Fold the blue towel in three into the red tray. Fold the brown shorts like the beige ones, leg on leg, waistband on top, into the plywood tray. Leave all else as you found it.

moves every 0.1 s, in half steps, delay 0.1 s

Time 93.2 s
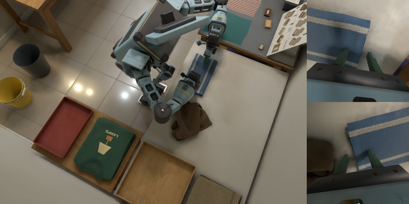C568 R543885427506599511547488588056e490826362 L575885489494599488546513588056e596832570

R500508500502500499500 L500508500498500501500
hold
R500504500
hold
L500504500
hold
R500506500 L500506500
L500508500
R500508500 L500510500
Le501496502
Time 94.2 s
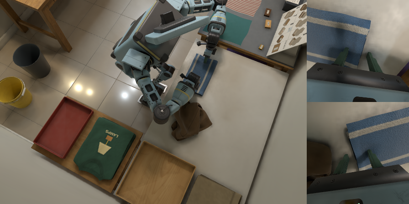C568 R543886427507599512546486588056e489827362 L575886489494599487546514588056e596833571

hold
hold
R501508502500500500495 L499510498500500500496
R502508504500500500491 L498510496500500500492
R502508504 L497510495
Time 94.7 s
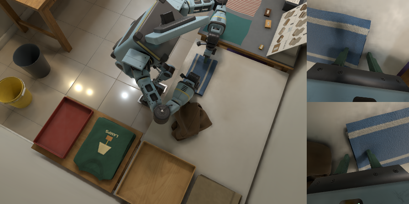C568 R543886428507599512546486588047e489827362 L575887488495599488546513588056e596832570

R502508504499500503495 L497510493499500503487
R502508504 L496510491
R501508502499500503495 L494508492498500501483
R502508504500500500500 L497508493498500501500
R501508502498500501495 L498508496501500502492
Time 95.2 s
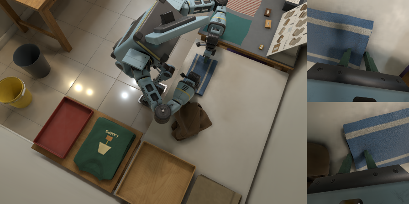C568 R544886429507599512546486587037e490827363 L574887487494599487546514587039e596832569

R502508504 L498508496
R501508502499500503496 L499508498502500499497
R502508504 L498508496
R501508502497500504495 L498508496502500499495
R502508504 L498508496
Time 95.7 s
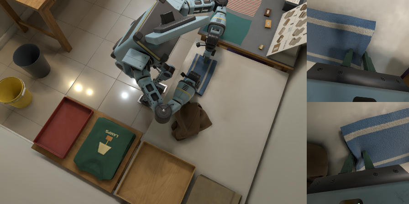C568 R544885430507599513546485588026e491827363 L574887486494599486547515587026e596832568

R501508502498500501495 L499510498503500501496
R501508502 L498510496
R501510502499500503495 L499510498503500501495
R502510504 L498510496
R501510502496500502491 L498510496502498499491
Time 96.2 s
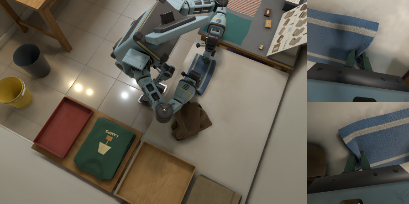C568 R545885431507599513546485588017e493827364 L573886485493599487547515587018e597832566

R502510504498500501491 L497510495502498499491
R502510504499500503493 L498510496503500501494
R501510502499500503493 L498510496503500501495
R501510502499500503494 L499512498
hold
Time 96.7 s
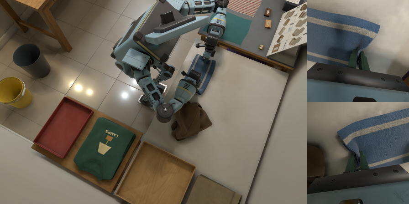C568 R545885432507599512546486588012e494827364 L573886484494599487546514588009e597832565

R500510500
R500510500498500501500
hold
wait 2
R500504500501500502500 L499504498501500502500
R500494500503500501500 L499494498499500503500
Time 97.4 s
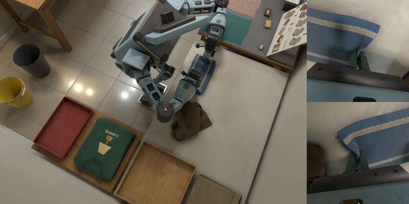C568 R545885432507599512546486588012e494827364 L573886484494599487546514588009e597832565

R501482502504500498500e494486496 L499482498496500502500
R501470502504500498500 L500470500495500503500
R500462500504500498500 L500460500495500503500
R500458500505500497500 L500456500495500503500
R500456500507500497500 L500456500495500503500
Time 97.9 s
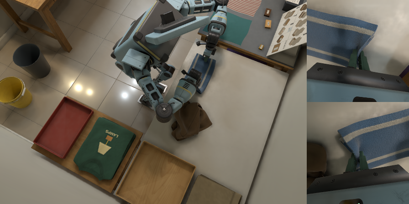C568 R545878432509598516546482587011e492823363 L573879484492598483546519587008e597829568

R500456500505500497500 L500456500495500503500
R500456500504500498500 L500456500496500502500
R500456500504500498500 L500458500496500502500
R502456499505500497500 L500458500495500504500e498476510
R500458500 L501456502
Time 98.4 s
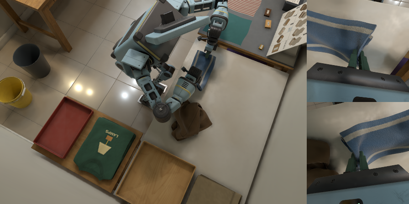C568 R545866432511597520545477586011e489819362 L572866483489597479545524586008e596824570

R499458498504500498500e490474498 L501456502496500502500
R500456500505500497500e491474500 L500458500495502503500
R500456500 L501458502495500503500
R499456498504500498500 L501458502496500502500
R499458498504500498500 L500458500496500502500
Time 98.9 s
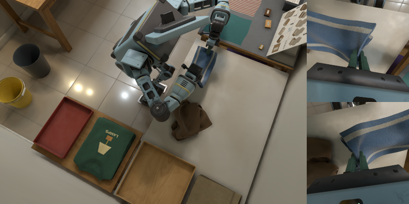C568 R545853432513596524545473585011e487813362 L573854484487596475545528585008e596819571

R499464498504500498500 L500462500496500502500
R500472500504500498500 L501472502496500502500
R500480500 L501482502
R502490499 L500490500
hold
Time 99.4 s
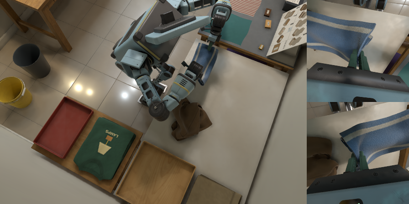C568 R545845432514595526545470584011e486811362 L573846484486595472545531584008e595816571

R500500500
hold
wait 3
R505502493500494500500 L498500496500496500500
R515502486498488501500 L496502495500490500500
R524502477496482502500 L492504493502482499500
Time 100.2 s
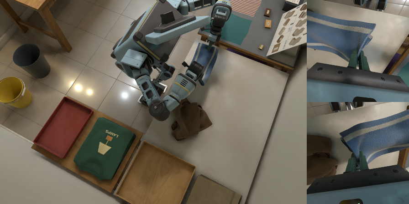C568 R546845431513595527542470586011e486811362 L572846484487595472543531585008e595816571

R533504471495478503500 L489504490503476501500
R539504466494474501500 L486502485503472501500
R542504467492470502500 L485502483504470498500
R542504468492470502500 L486504480504470498500
R543504470492470502500e530494517 L486504480504470500500e502480468
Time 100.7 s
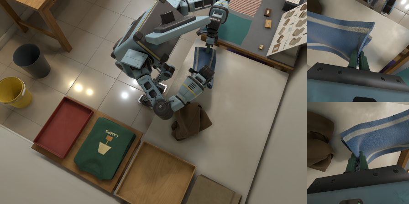C568 R557846422505597524518476595011e494813365 L568847479495596473518527595008e596813564

R545502469491470500500 L485502478504470500500e500474464
R543502470491472500500 L482502477504470500500
R544502472493472499500 L483502475505472502500
R545502474493470499500 L486502471505470502500
R546504476493470499500 L485504469504470500500
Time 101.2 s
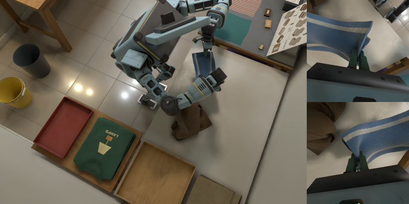C568 R568847414499598518494482598011e501812370 L565848473501597477494523597008e597808555

R545504478490470498500 L483504468504470500500
R542502482490470498500 L483502470504470503500
R538502486492470497500 L484502472504470503500
R534502492494470496500e526490527 L482502476505470502500
R535502499494470496500 L478500477505470502500
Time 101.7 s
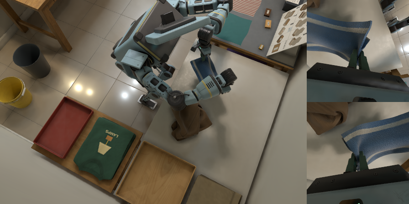C568 R581848410496599510463489592010e512811378 L559849464507598484464518592008e595803539

R533500504491470495500 L477500480504470503500
R529502510492470497500 L476502483504470503500
R527498514494470496500 L475500481504470505500
R525500515493470495500 L475500481504472505500
R522500514493472495495 L478500482504472503500
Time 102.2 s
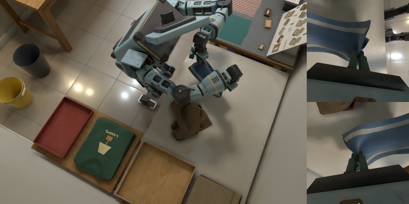C568 R589848412498600503438497579009e519810386 L553849458508599490439513578008e591799528

R519500517496476495500 L480500485504474503500
R516498515496480495500 L484500490502480504500
R511500510496486497500 L488500493501488502500
L494500496501494502500
hold
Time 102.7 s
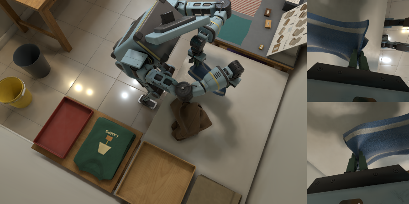C568 R592848416500600500427500568009e522810389 L549849455508599493427511568007e589797522

hold
L499500503500500500500
hold
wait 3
B499499499
B499497495
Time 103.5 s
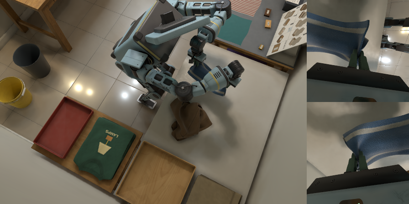C568 R592848416500600500427500568009e521810389 L549849455508599493427511567007e589797522

R499498498499498498500 B498494488
B496491481
B495487474
B494484468
B492481462
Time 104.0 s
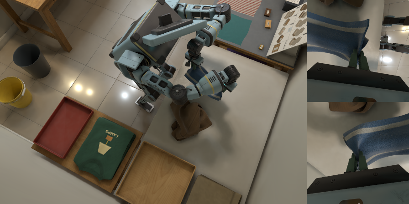C568 R584848406501600499430501572009e512810384 L543849448508599492431511571007e586797513

B491478456
B490476450
B489474446
R499500498500502500500 B488471441
B487469437
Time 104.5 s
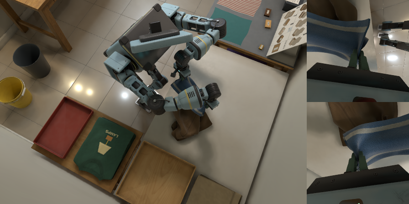C568 R550848376501600499445501584008e470810367 L519849425506599491446511583007e572797476

B486467433
B485466431
B485465429
B484464426
B484463425
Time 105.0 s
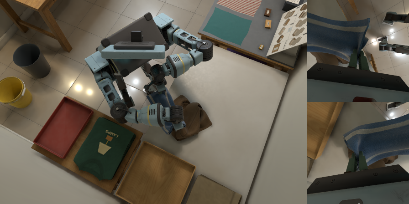C568 R496848347500600500470500595008e416810359 L479849403504599489470511595007e543797437

B484463424
B484463423
B484463424
B484464425
B484465428
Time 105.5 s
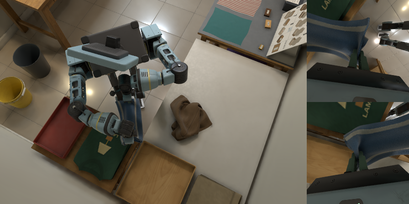C568 R430848332500600500499500600008e357810368 L430849391500599489499511599007e502797405

B485465430
B486467432
B487469436
B488471440
B488472444
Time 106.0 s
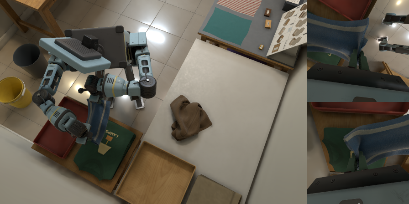C568 R376848335500600500522500597008e318810384 L389849392498599489522511597007e467797391

B489474449
B491477454
B492481460
B494484466
B495486472
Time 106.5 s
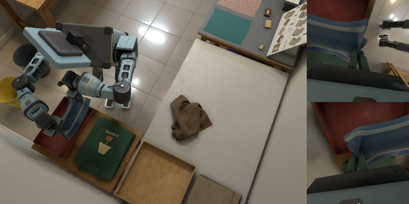C568 R331848348500600499542500591008e283810409 L356849401496599490541511590007e430797384

B496489478
B497493485
B499496492
hold
hold
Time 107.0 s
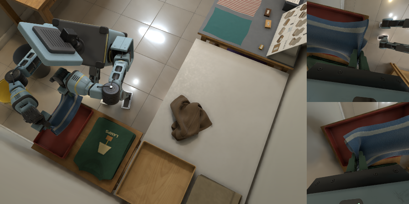C568 R318848354500600499547501588008e275810416 L346849405495599490547511588007e421797383

hold
hold
hold
hold
R500500500500500500500 L500500500500500500500
hold
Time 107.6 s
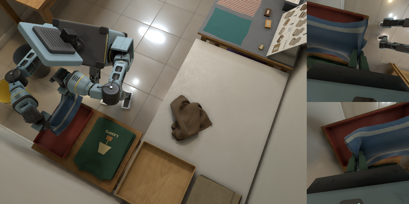C568 R318848354500600500547500588008e276810416 L346849405495599490547511588007e421797383

hold
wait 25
R499500498 L500500500
R498502492 L497502495
R495504485 L496504487
R491508473 L493506477498500501500
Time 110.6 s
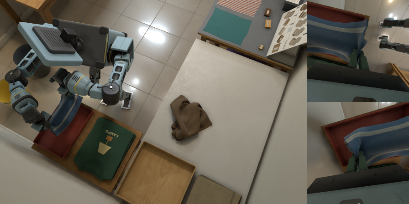C568 R318848353500600500547500588008e277810415 L346849404495599490547512588007e421798383

R491512467 L490510469
R490516465 L489514468
R488518466 L490518469498500501500
R490520469 L491522471
R491522473 L490524476498500501500
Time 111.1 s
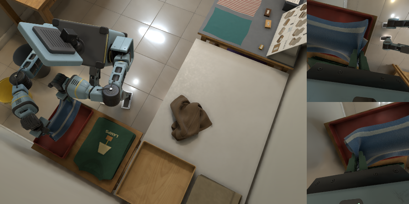C568 R315852344500600500547500588008e284812413 L343853396494599488546513588007e421801382

R492524475500500500500 L492526479
R492528479502500499500 L494528483498502501500
R493534481 L495534485497502504500
R495536485502500499500 L494536487497500504500
R495538489 L496540491496500502500
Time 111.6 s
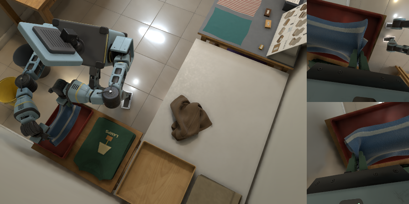C568 R314861338501600501546498589008e290817410 L341861390492599486546516587007e420806381

R497540493502502499500 L497540493
R497540495502502499500 L498540496498500501500
R499538498 L500540500498500501500
R500538500 L499540503496502502500e499512498
R500538500502500499500 L499538503
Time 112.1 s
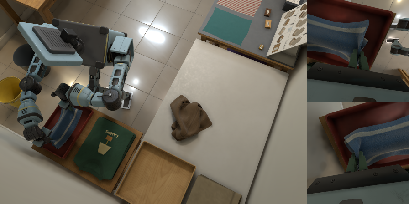C568 R313871337502600503546496589008e292823410 L341872389492598484546519587007e420812380

R499536498 L501536502498500501500
R502534499 L501534502
R500526500 L501528502499500503500
R498518501 L501520502
R500510500 L501510502
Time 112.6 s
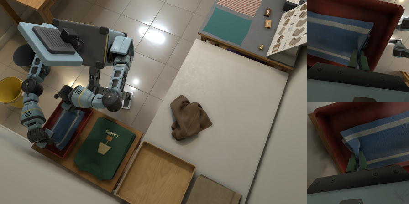C568 R313880337502600504546495589008e292826410 L341881389490598482545521587007e419815379

hold
hold
hold
R500502500 L500502500
L500504500
R499504498 L501506502
